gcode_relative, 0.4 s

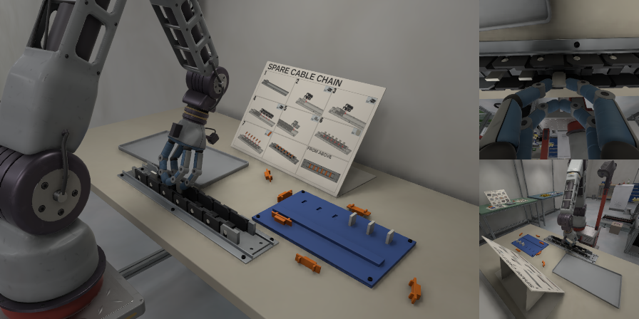R 624 114 901, -43 0 -90, 1 -100 0, 17, tips 19 -16 146, 18 17 146, -18 6 143, -18 -6 143. Base. Camera 154 -574 1341, 64 64 -42, 71 -70 3

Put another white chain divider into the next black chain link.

G91 G1 X0.0 Y0.0 Z-9.5 A0.4 B-0.2 C0.0 S1.5
M100 (thumb) 0.0 1.4 -0.4
M100 (index) 0.0 -2.0 -0.9
M100 (middle) 0.0 -1.6 -0.8
M100 (ring) 0.0 1.0 -0.6
